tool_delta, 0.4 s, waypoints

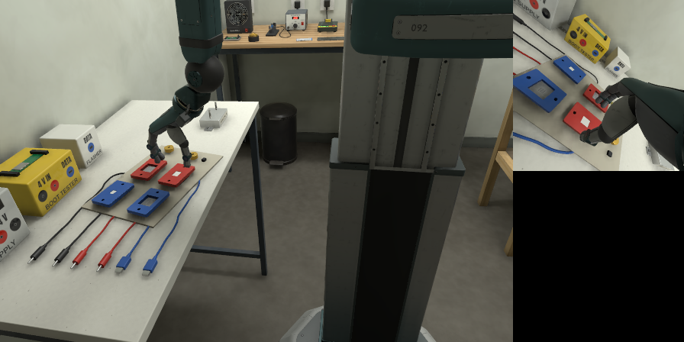R -226 424 744, 0 100 0, -91 0 40, 64, tips 15 8 125, 21 86 126, 4 86 125. Base. Camera 1334, -4 53 85, 100 7 0

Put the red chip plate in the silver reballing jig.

R498498540500500500501t500500500i500500500m500500500 B500500500
